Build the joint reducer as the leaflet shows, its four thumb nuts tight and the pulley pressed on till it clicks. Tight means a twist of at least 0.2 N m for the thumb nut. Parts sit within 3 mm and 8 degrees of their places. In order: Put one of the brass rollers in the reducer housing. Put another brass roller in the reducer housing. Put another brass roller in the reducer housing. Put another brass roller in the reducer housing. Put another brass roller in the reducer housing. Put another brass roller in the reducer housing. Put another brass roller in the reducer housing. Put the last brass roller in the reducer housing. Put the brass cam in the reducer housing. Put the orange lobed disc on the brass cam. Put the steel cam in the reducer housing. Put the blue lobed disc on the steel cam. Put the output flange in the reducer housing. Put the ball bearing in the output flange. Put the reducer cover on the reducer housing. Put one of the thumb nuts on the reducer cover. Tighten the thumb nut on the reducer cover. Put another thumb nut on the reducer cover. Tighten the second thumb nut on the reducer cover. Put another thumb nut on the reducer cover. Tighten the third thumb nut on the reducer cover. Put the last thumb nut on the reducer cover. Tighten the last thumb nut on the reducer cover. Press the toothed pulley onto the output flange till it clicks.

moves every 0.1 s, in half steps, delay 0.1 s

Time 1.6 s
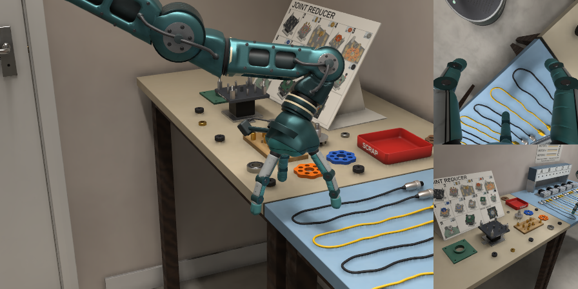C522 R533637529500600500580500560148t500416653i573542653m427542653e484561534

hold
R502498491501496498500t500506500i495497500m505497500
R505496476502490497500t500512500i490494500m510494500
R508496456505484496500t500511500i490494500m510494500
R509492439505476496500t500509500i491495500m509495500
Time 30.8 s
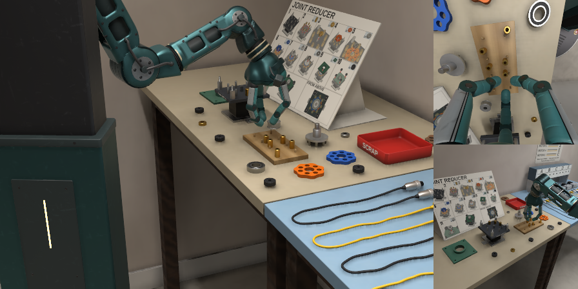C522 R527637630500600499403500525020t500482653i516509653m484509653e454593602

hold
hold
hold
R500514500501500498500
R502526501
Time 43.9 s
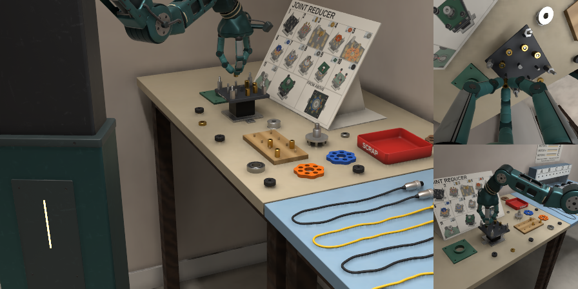C522 R510623698500600500427500432009t500487652i511506652m489506652e459577633

hold
hold
R498508499
R498516499t500504498i497497498m503497498
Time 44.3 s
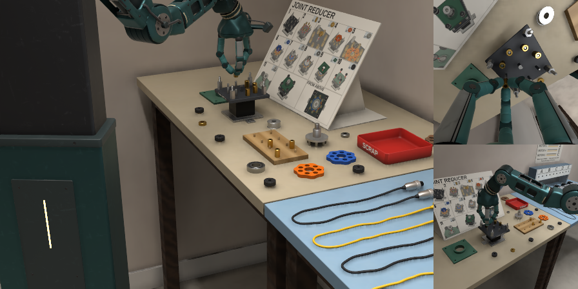C522 R510624698500600500427500432009t500487652i511506652m489506652e459577633

R498516499i497496498
R500512500501500498500i496496498
R500512500i496496498
R500514500
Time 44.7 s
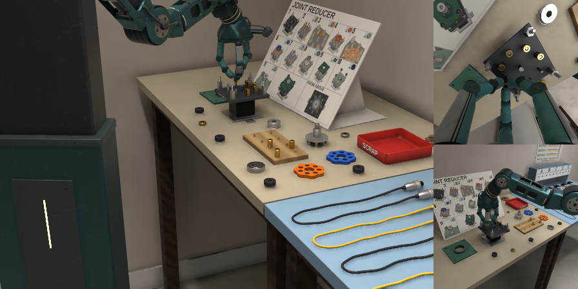C522 R510627698500600500427500432009t500487652i511506653m489506652e459577632

R500514500
R498514499
R500514500
R500514500
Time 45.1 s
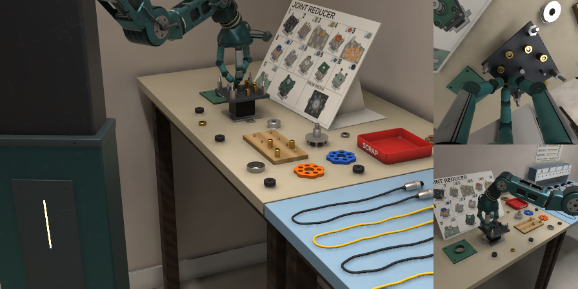C522 R510630698500600500427500432009t500487652i511506653m489506652e458578632

hold
hold
Rt500502499i497497498m502498499
R499500502t500501500i499499500m501499500
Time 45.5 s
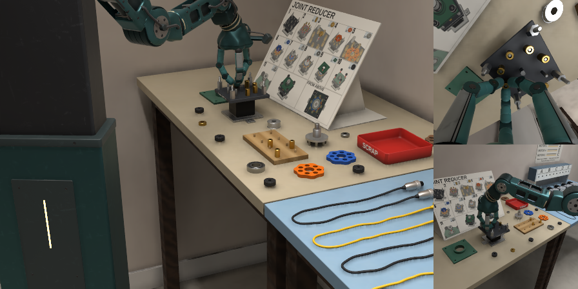C522 R510631698501600500427501432009t500487652i511506653m489506652e458578632

R499498502t500499500i501500500m499500500
R500496500t500499500i501501500m499501500
R500490500t500498500i502501500m498501500
R500482500t500498500i502501500m498501500
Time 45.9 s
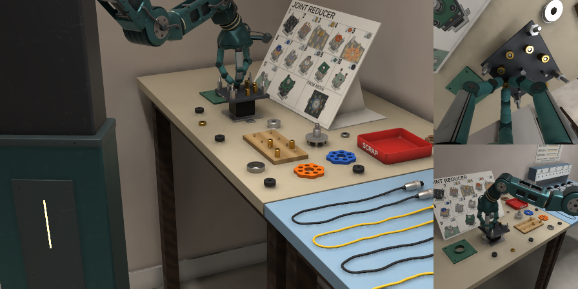C522 R510631698501600500427500432012t500486652i513507653m488507653e458578632

R500476500500502500500t500497500i504502500m496502500
R501472498500506500500
R503474490500512500500t500498500
R505480476500518500500
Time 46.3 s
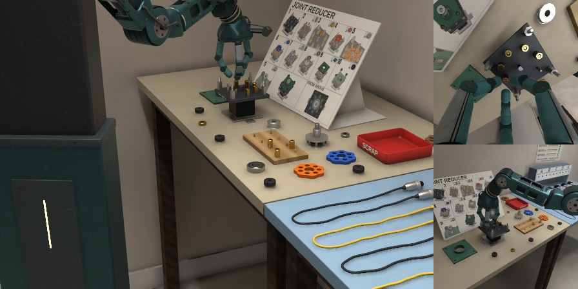C522 R510625697501600500425501434019t500483652i516509653m484509653e458578632

R510490457499526502500t500499500
R514500445499530502500
R516506436500532500500
R518510433500534500500
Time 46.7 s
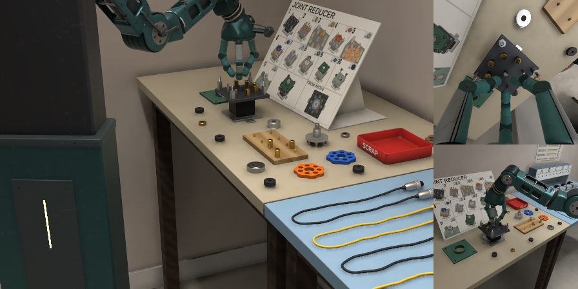C522 R512624687500600500413500450021t500481652i516510653m484509653e458580628

R516512432500534500500
R516512432498534499500
R516512432498534499500
R518512433499534502500
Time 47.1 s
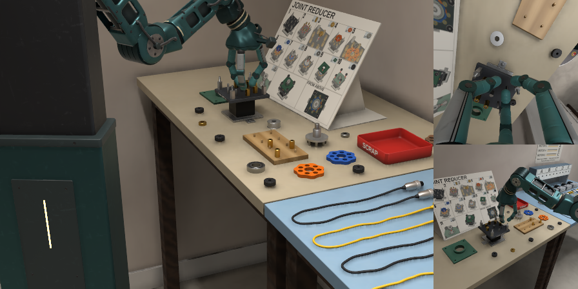C522 R516626674501600501404501472021t500481652i516510653m484509653e456585621

R516512432499534502500
R516512432500534500500
R516512432498534499500
R516512432497534500500
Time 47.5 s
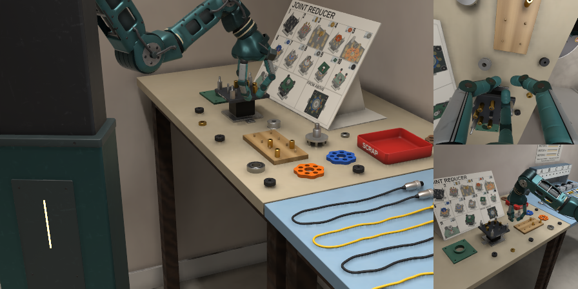C522 R519629659500600501400500498021t500481652i516510653m484509653e456589614

R518512433499534502500
R518512433500534500500
R516512432500534500500
R516510432498534499500
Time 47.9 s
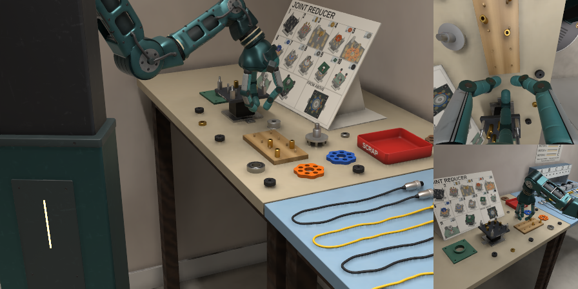C522 R524632642500600501404500527021t500481652i516510653m484509653e456590609

R516510432498534499500
R517512435500534500500
R514514442499530502500
R512516451497526500500
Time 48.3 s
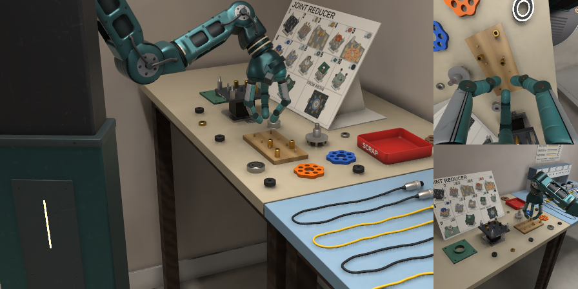C522 R527634628500600501414500551021t500481652i516510653m484509653e456591604

R507520470498520499500
R502522487500512500500
R501516496500506500500
hold
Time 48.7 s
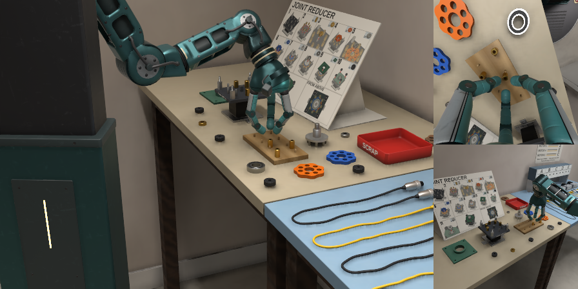C522 R529639622500600500421500561021t500481652i516510653m484509653e457592602

hold
hold
R499510502
R499520502
R499522502
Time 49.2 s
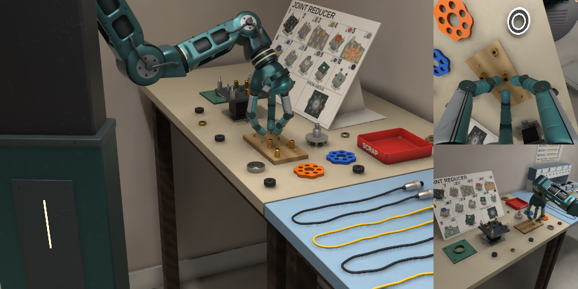C522 R529640622500600500421500562021t500481652i516510653m484509653e457592602

R499520502
R500518500
R500516500
R500510500
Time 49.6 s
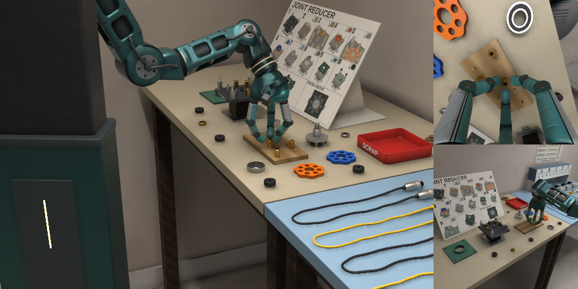C522 R529644622500600500421500562021t500481652i516510653m484509653e457592602

hold
hold
Rt500502500i497498500m503498500
Rt500505500i495497500m505497500
hold
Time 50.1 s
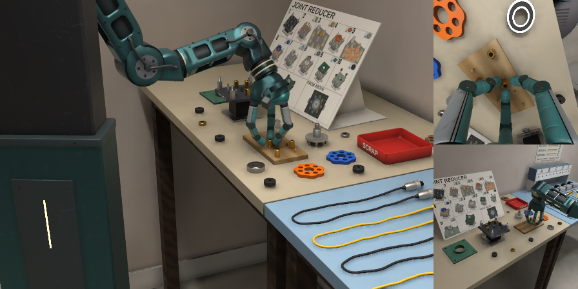C522 R529646622500600500421500562018t500483652i515509653m485509653e456592602

Rt500505500i494497499m505497499
Rt500505500i495497499m505497499
Rt500501500i498499499m502499499
Rt500503498i495497497m505497497
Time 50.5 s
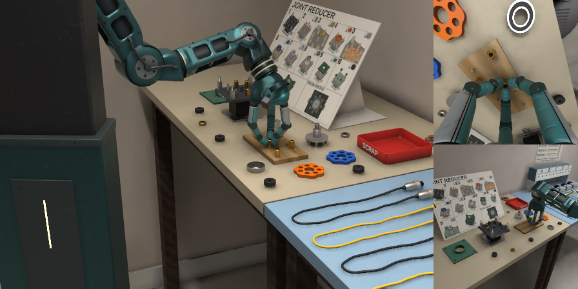C522 R529646622500600500421500562010t500487653i511507653m489507653e456592602

hold
hold
Rm504498498
hold
hold
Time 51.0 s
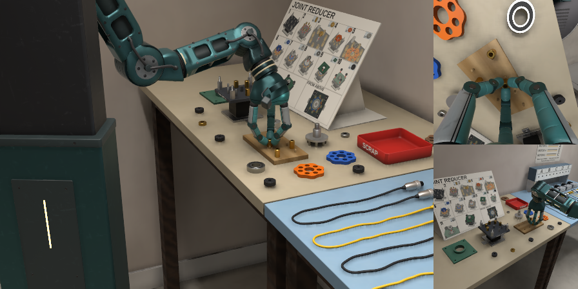C522 R529646622500600500421500562009t500487652i511506653m489506652e456592602

R500488500
R499474504
R494462518
R487456533499498502500
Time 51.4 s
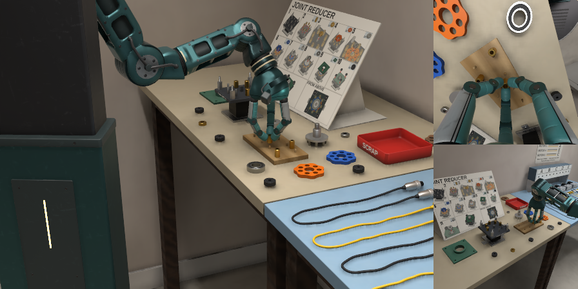C522 R529643623500600500421500562009t500487652i511506653m489506652e457592602

R478450551499496502500
R473446565500494500500
R471442571500492500500
R469442574500492500500
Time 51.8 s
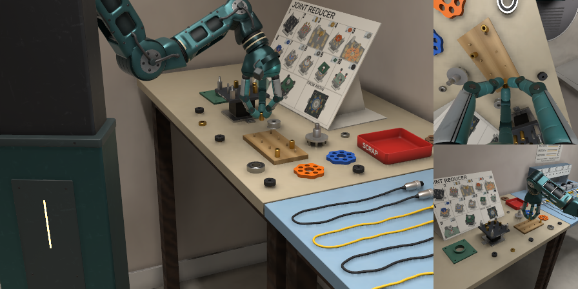C522 R524631635501600500419500559009t500487652i511506653m489506652e457590607

R468450579499492502500
R470458583499490502500
R469472590500490500500
R470486593502492501500
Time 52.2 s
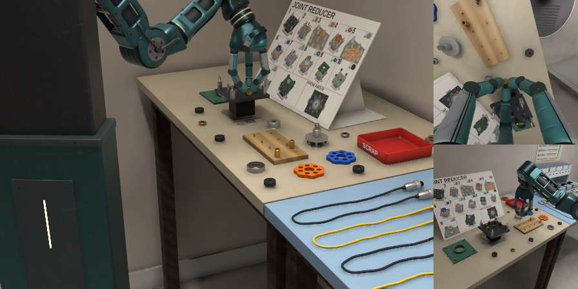C522 R517621650500600499416501554009t500487652i511506653m489506652e458586617

R469496594502492501500
R470500595500490500500
R470502595500490500500
R471502594502492501500
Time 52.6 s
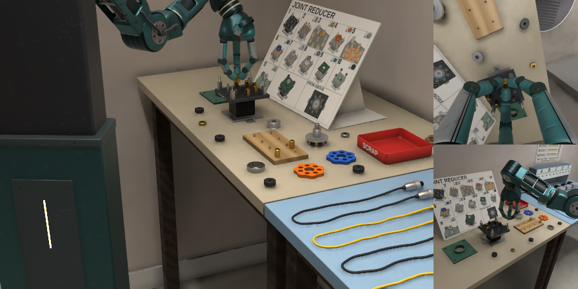C522 R510620674500600499412501547009t500487652i511506653m489506652e457580629

R474504583502494501500
R478508569502494501500
R486516545
R493522522501500498500
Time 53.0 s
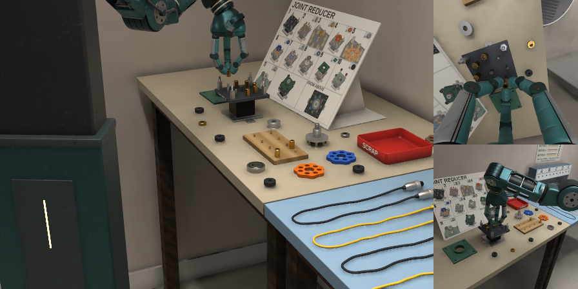C522 R504621691500600499410500543009t500487652i511506653m489506652e457571641

R498516506501502498500
hold
R501500498
hold
